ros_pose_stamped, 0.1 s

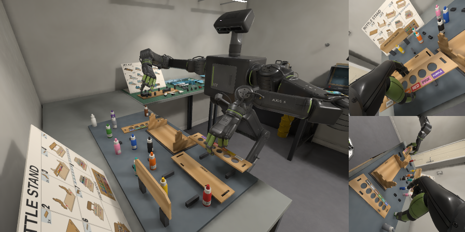R 449 -246 1023, 49 3 -87, -4 100 2, 52, tips 15 2 125, 15 92 126, 6 44 74, -10 40 66, -21 39 60. L 410 251 896, 1 0 -100, -100 -1 -1, 52, tips 15 -12 124, 23 -80 125, 6 -80 125, -10 -41 57, -21 -40 53. Base. Camera 850 588 1283, -53 -74 -42, -81 59 -1
right_pose: {position: {x: 0.4492, y: -0.2460, z: 1.0225}, orientation: {x: -0.017, y: 0.967, z: 0.013, w: 0.254}}
right_gripper: {position: 0.0515}
right_thumb: {thumb_x: 0.0152, thumb_y: 0.0015, thumb_z: 0.1248}
right_index: {index_x: 0.0149, index_y: 0.0922, index_z: 0.1255}
right_middle: {middle_x: 0.0059, middle_y: 0.0439, middle_z: 0.0740}
right_ring: {ring_x: -0.0098, ring_y: 0.0401, ring_z: 0.0665}
right_little: {little_x: -0.0210, little_y: 0.0387, little_z: 0.0595}
left_pose: {position: {x: 0.4095, y: 0.2514, z: 0.8958}, orientation: {x: -0.710, y: 0.704, z: -0.002, w: 0.005}}
left_gripper: {position: 0.0525}
left_thumb: {thumb_x: 0.0150, thumb_y: -0.0122, thumb_z: 0.1244}
left_index: {index_x: 0.0235, index_y: -0.0797, index_z: 0.1250}
left_middle: {middle_x: 0.0064, middle_y: -0.0797, middle_z: 0.1249}
left_ring: {ring_x: -0.0095, ring_y: -0.0409, ring_z: 0.0575}
left_little: {little_x: -0.0213, little_y: -0.0400, little_z: 0.0528}
base: {forward: 0.0000, left: 0.0000, turn_left: 0.000}

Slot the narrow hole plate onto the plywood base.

right_pose: {position: {x: 0.4493, y: -0.2463, z: 1.0224}, orientation: {x: -0.017, y: 0.967, z: 0.013, w: 0.254}}
right_gripper: {position: 0.0519}
right_thumb: {thumb_x: 0.0152, thumb_y: 0.0012, thumb_z: 0.1248}
right_index: {index_x: 0.0150, index_y: 0.0924, index_z: 0.1255}
right_middle: {middle_x: 0.0061, middle_y: 0.0435, middle_z: 0.0744}
right_ring: {ring_x: -0.0099, ring_y: 0.0401, ring_z: 0.0668}
right_little: {little_x: -0.0207, little_y: 0.0388, little_z: 0.0595}
left_pose: {position: {x: 0.4118, y: 0.2203, z: 0.9314}, orientation: {x: -0.709, y: 0.705, z: -0.001, w: 0.004}}
left_gripper: {position: 0.0377}
left_thumb: {thumb_x: 0.0161, thumb_y: -0.0360, thumb_z: 0.1204}
left_index: {index_x: 0.0225, index_y: -0.0679, index_z: 0.1233}
left_middle: {middle_x: 0.0061, middle_y: -0.0670, middle_z: 0.1221}
left_ring: {ring_x: -0.0101, ring_y: -0.0418, ring_z: 0.0562}
left_little: {little_x: -0.0212, little_y: -0.0408, little_z: 0.0519}
